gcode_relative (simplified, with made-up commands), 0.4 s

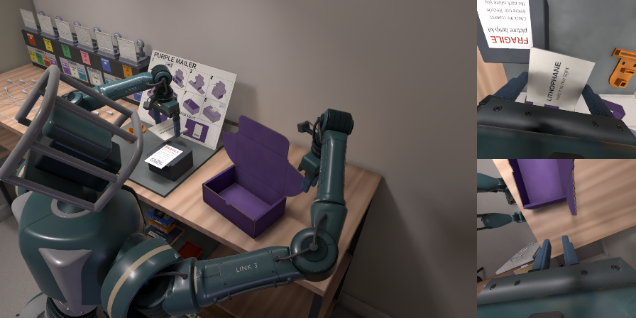R 520 -252 1084, 0 18 -98, 100 0 0, 23. L 511 369 975, 0 0 -100, -1 100 0, 105. Base. Camera -134 -613 1726, 57 54 -61, 70 -71 2

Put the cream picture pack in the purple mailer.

T2 G91 G1 X-6.9 Y-93.6 Z-0.4 A0.0 B0.0 C0.0 S102.2
